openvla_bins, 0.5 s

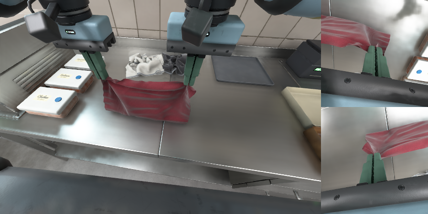R 69 -66 277, 0 61 80, -99 -12 9, 1. L -155 -87 305, 0 61 80, -99 -13 10, 2. Base. Head 6 53. Camera 393, 0 -61 -79

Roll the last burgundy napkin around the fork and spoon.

135 94 163 119 127 129 0 136 97 161 119 127 129 0 128 128 128 128 128
